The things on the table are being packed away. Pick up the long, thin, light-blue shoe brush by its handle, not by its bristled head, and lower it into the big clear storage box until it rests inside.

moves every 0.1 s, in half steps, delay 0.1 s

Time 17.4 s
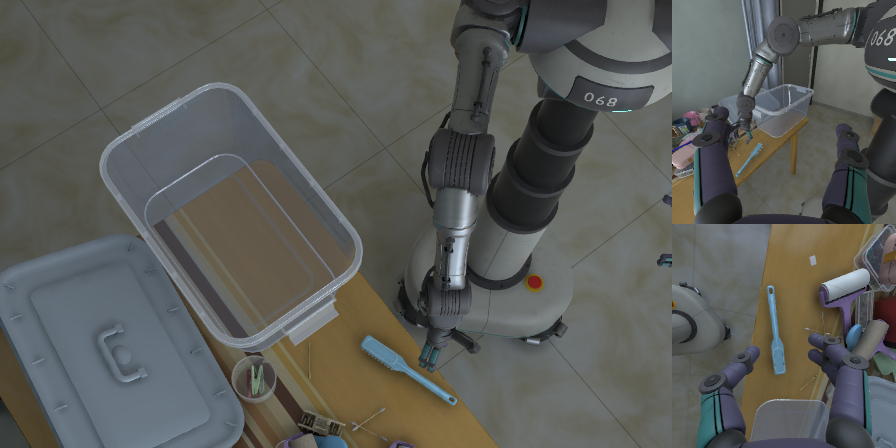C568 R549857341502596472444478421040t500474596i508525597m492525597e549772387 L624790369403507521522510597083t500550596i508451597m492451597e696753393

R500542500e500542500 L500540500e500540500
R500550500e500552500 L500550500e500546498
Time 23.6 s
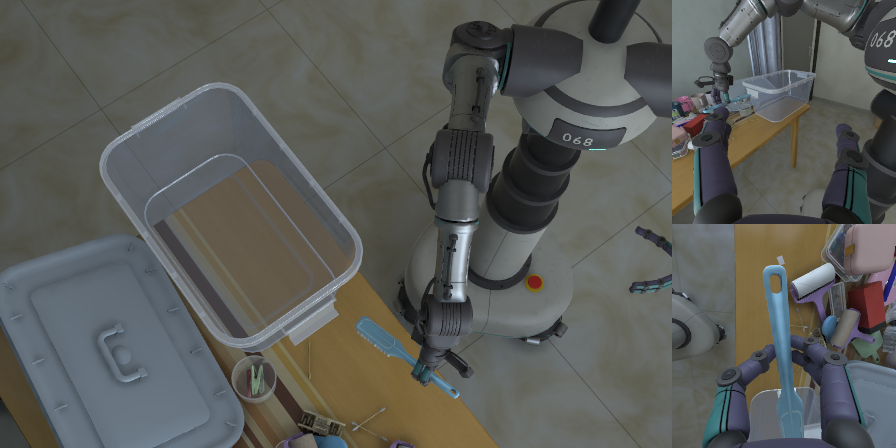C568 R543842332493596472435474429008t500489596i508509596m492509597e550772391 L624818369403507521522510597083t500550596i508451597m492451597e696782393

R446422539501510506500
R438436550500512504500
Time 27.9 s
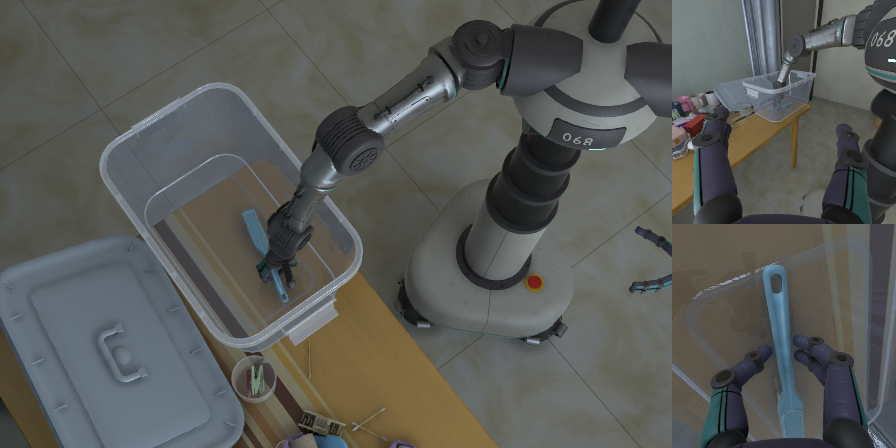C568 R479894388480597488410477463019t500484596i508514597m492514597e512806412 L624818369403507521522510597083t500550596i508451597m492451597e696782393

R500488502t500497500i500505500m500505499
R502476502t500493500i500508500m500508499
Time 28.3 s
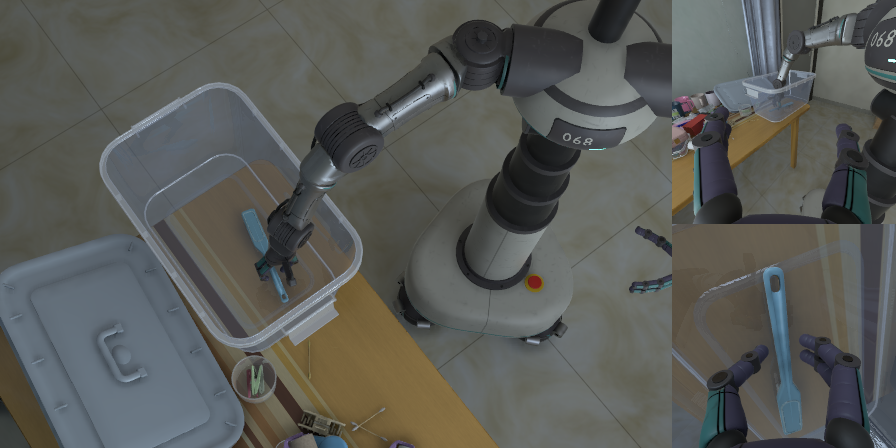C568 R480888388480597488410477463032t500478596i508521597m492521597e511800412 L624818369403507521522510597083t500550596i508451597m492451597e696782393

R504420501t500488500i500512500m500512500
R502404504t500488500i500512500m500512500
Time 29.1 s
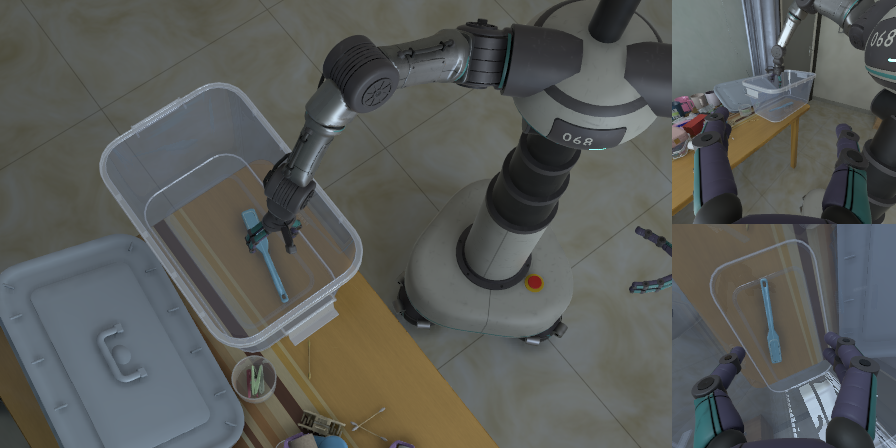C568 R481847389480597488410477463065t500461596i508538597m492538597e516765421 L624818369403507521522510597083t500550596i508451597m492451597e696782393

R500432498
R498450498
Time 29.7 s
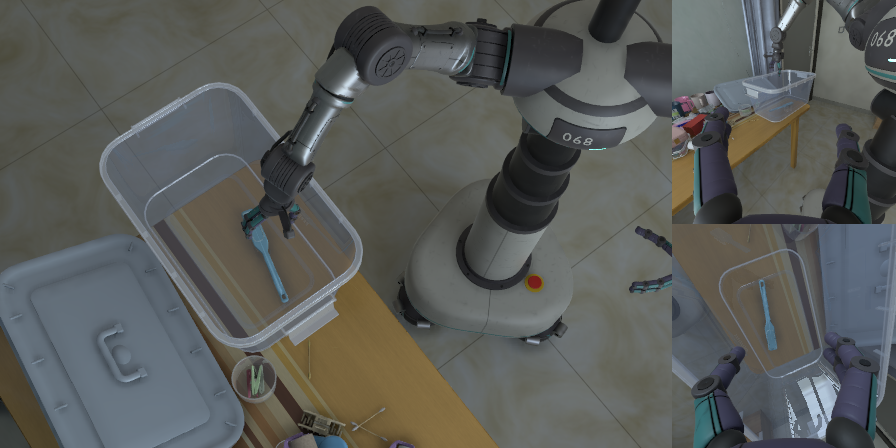C568 R480836389480597488410477463066t500461596i508538597m492538597e519758424 L624818369403507521522510597083t500550596i508451597m492451597e696782393

hold
hold
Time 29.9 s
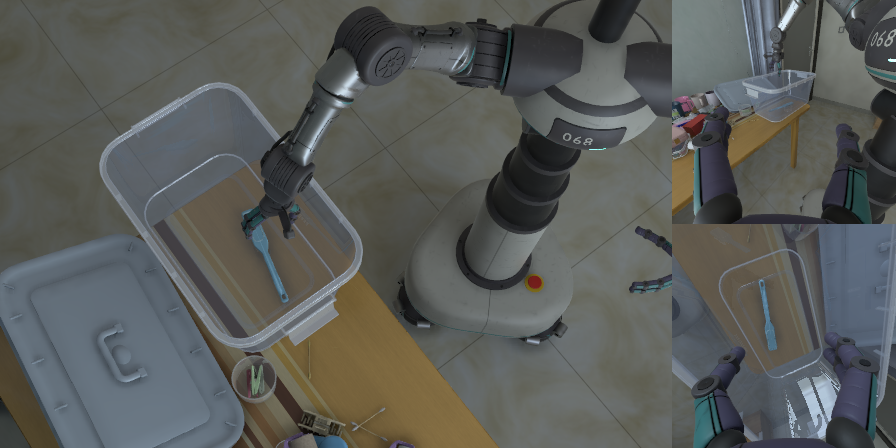C568 R480836389480597488410477463066t500461596i508538597m492538597e519758424 L624818369403507521522510597083t500550596i508451597m492451597e696782393

hold
hold
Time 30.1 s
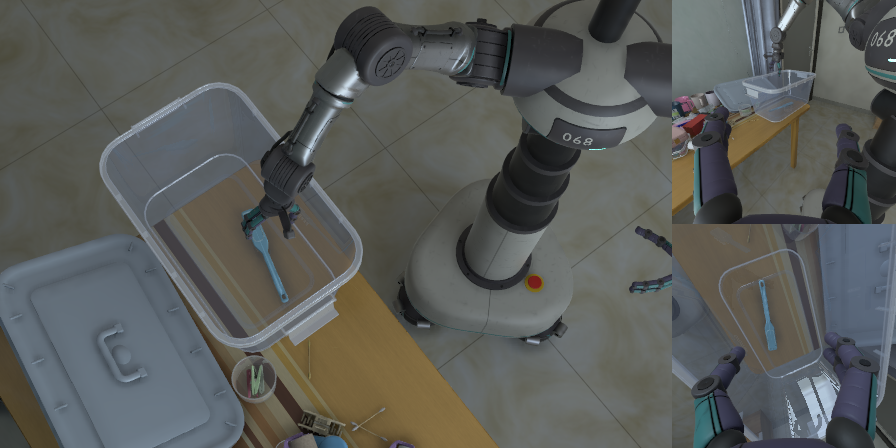C568 R480836389480597488410477463066t500461596i508538597m492538597e519758424 L624818369403507521522510597083t500550596i508451597m492451597e696782393

hold
hold
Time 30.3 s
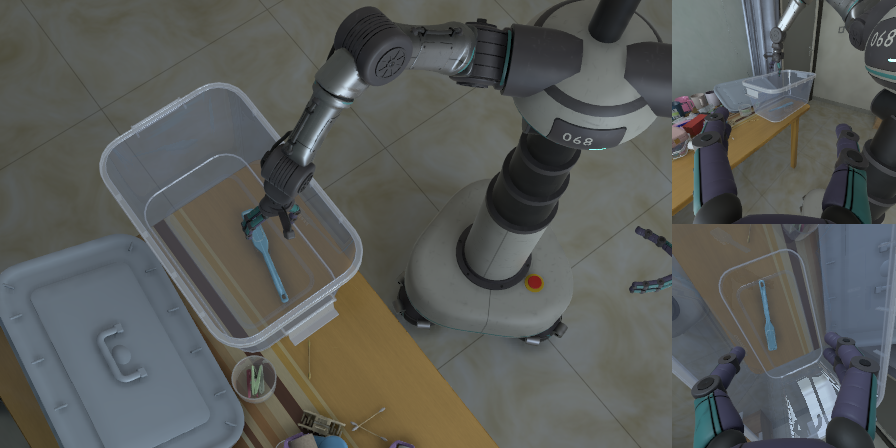C568 R480836389480597488410477463066t500461596i508538597m492538597e519758424 L624818369403507521522510597083t500550596i508451597m492451597e696782393

done
